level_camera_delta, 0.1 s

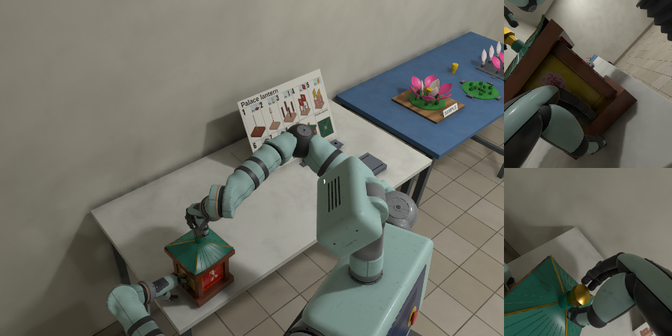R -128 936 819, 0 100 1, -66 0 75, 36, tips 12 14 104, 18 63 106, 3 64 105. L -188 1138 759, 30 90 31, -65 43 -62, 26, tips 13 -20 104, 18 -59 105, 4 -58 105. Base. Camera 1167, 1 66 75, 100 -2 0

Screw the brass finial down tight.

R498502501499494500499t500500500i499500500m500501500 L502514501497500501504t500499500i500500500m499493504 B500500500
